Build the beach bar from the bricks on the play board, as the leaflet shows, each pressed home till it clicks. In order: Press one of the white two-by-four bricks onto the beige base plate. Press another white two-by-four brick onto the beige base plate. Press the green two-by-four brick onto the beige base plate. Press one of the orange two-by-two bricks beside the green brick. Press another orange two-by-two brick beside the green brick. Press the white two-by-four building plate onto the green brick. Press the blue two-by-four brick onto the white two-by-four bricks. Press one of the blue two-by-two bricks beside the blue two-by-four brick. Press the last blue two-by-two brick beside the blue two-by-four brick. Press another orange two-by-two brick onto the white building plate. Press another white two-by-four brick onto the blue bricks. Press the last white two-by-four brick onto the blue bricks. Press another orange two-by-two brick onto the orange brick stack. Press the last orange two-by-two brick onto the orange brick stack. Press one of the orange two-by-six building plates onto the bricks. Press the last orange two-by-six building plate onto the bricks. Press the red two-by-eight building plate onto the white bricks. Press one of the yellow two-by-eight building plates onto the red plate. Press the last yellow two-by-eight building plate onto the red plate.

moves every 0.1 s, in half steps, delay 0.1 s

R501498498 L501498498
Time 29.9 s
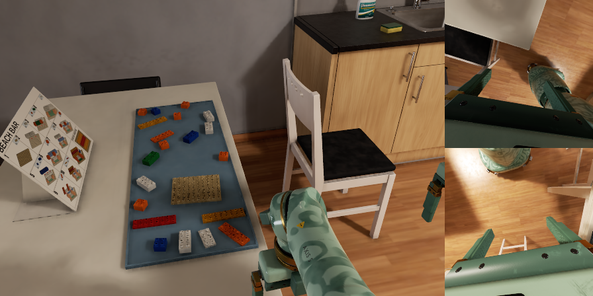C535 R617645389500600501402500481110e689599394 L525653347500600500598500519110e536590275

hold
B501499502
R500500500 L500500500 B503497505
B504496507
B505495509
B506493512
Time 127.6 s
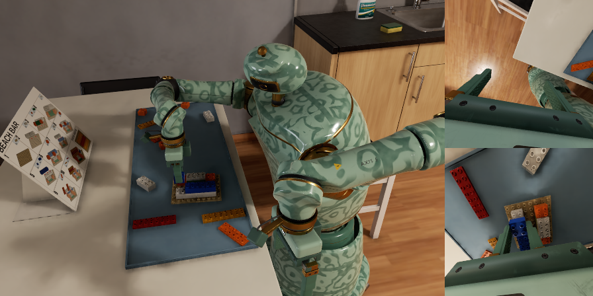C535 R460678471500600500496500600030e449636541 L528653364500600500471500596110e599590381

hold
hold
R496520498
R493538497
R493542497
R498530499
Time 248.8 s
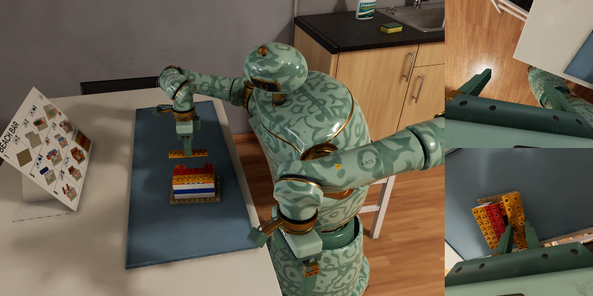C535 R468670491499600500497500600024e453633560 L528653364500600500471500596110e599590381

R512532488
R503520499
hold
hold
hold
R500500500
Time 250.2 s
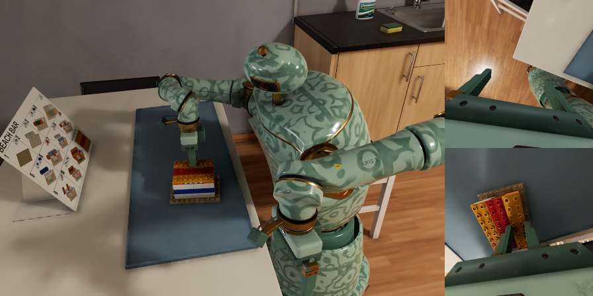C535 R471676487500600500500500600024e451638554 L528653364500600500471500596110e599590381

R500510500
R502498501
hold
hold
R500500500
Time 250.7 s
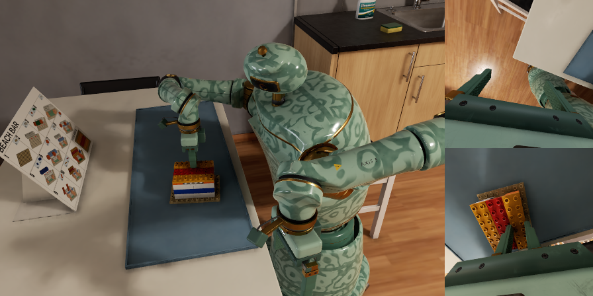C535 R471677486500600500500500600024e450639554 L528653364500600500471500596110e599590381

hold
hold
R501500503500498500500
R502500501
hold
R502502496
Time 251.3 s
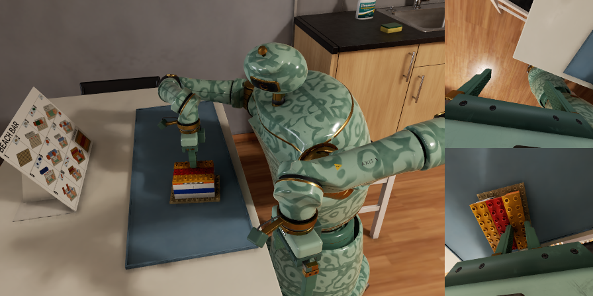C535 R471677486500600500499500600024e450639554 L528653364500600500471500596110e599590381

R499500497
R497500501
R500500504
R505500504
hold
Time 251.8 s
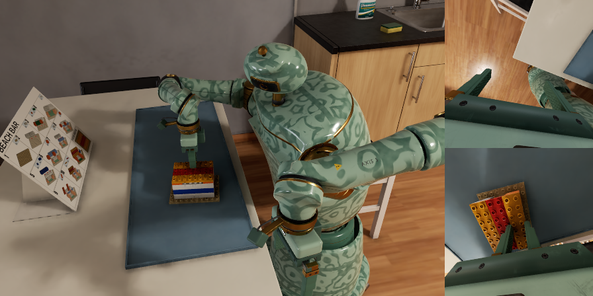C535 R471677486500600500499500600024e450639554 L528653364500600500471500596110e599590381

R500502500
hold
hold
hold
R501498498500500500510
hold
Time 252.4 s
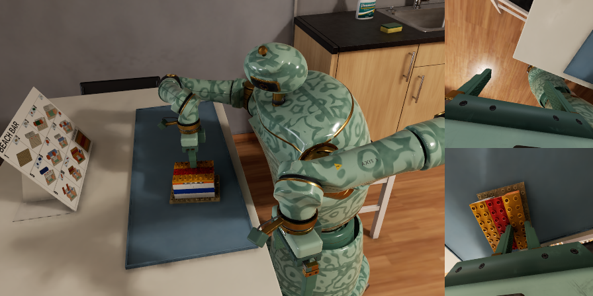C535 R471677486500600500499500600025e451639554 L528653364500600500471500596110e599590381

R500496500
hold
R501492503
R501488503
hold
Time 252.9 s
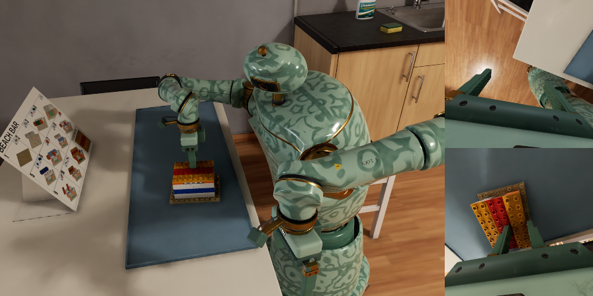C535 R471676486500600500499500600034e450639554 L528653364500600500471500596110e599590381

R502494501
hold
R502498501500500500465
hold
hold
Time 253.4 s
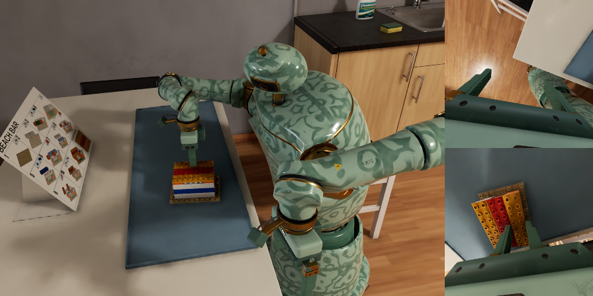C535 R471675487501600500499500600014e451638554 L528653364500600500471500596110e599590381

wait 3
R500502500
R500506500
R500510500
R502512501
R502512501
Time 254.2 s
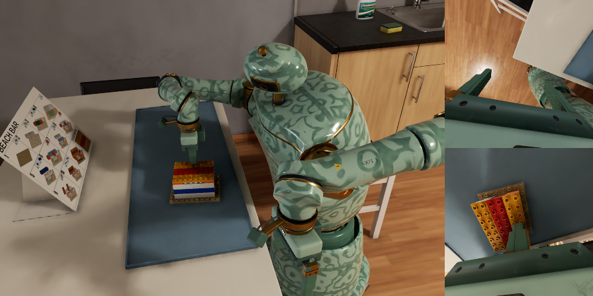C535 R471676487501600500499500600000e451639554 L528653364500600500471500596110e599590381

R502514501
R502518501
R502524501
R502524501
R502528501
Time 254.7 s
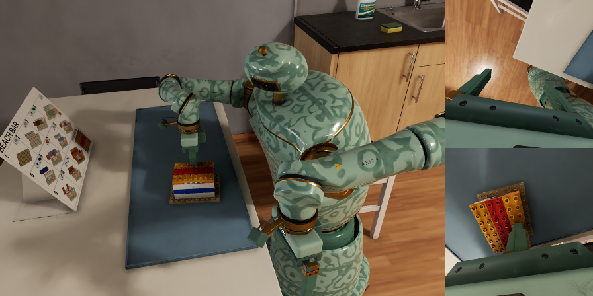C535 R471677487500600500499500600000e451639554 L529653364500600500471500596110e599590381

R500500500501500498500
hold
hold
hold
hold
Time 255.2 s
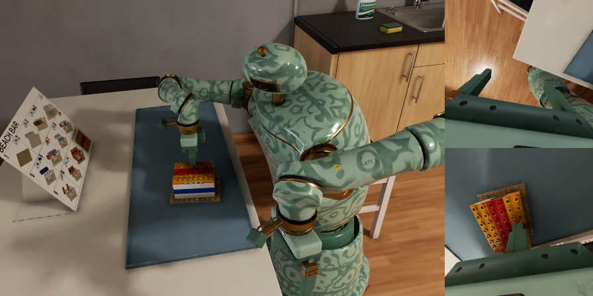C535 R471677486500600500499500600000e450639554 L528653364500600500471500596110e599590381

hold
R502496501
R502492501
R503486499
R498480504500500500538
R482474524
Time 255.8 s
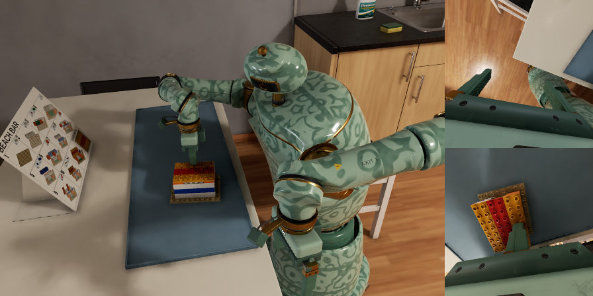C535 R471676486500600500499500600000e451638554 L528653364500600500471500596110e599590381

R463470549500500500540
R460466579500500500540
R467462597500500500537
R479462599
R488468590
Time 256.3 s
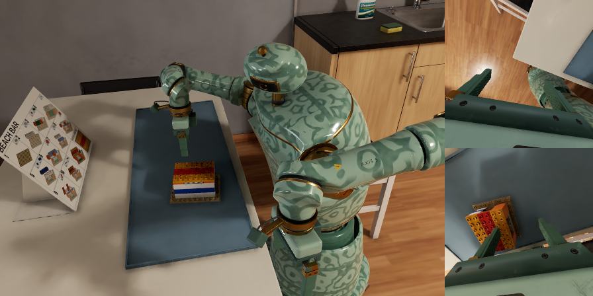C535 R464668501500600499499501600080e456633571 L528653364500600500471500596110e599590381

R495474571
R497482552
R500490527
R502496510
hold
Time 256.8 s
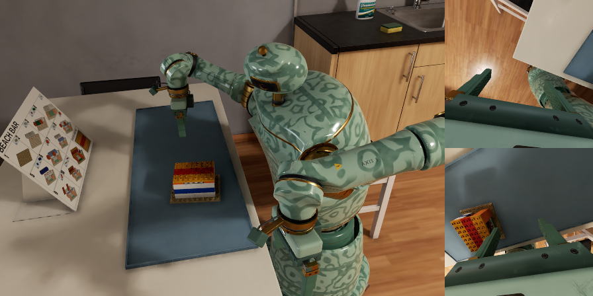C535 R462662518500600499499501600080e466631586 L528653364500600500471500596110e599590381

hold
hold
hold
hold
hold
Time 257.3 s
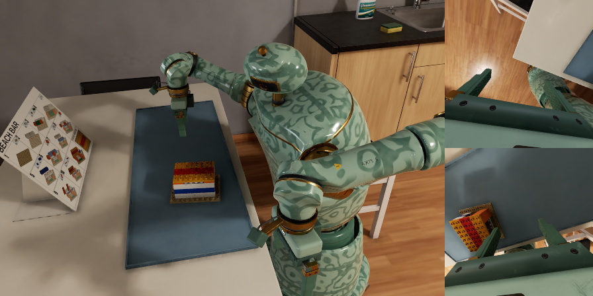C535 R462662518500600500499500600080e466630586 L528653364500600500471500596110e599590381

hold
hold
hold
hold
hold
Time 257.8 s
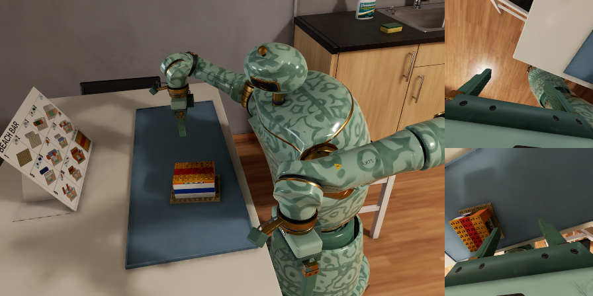C535 R462662518500600500499500600080e466630586 L528653364500600500471500596110e599590381

done
